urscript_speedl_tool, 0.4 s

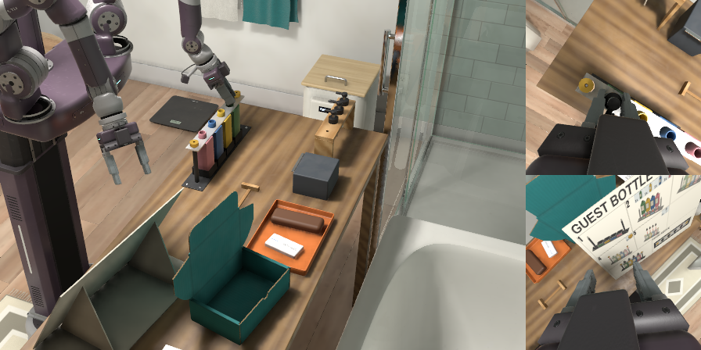R -329 1053 1396, 30 84 -46, -85 1 -53, 69. L -110 1162 1949, 47 88 0, -1 0 -100, 30. Base. Camera 2145, 0 60 80, 100 0 0

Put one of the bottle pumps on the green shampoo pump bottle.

speedl(in_tool([0.000, 0.000, 0.000, 0.00, 0.00, 0.00]), a=5) # right
rq_move(69) # right
speedl(in_tool([-0.001, -0.001, 0.002, 0.00, 0.00, 0.00]), a=5) # left
rq_move(210) # left
set_base([0.000, 0.000, 0.000])
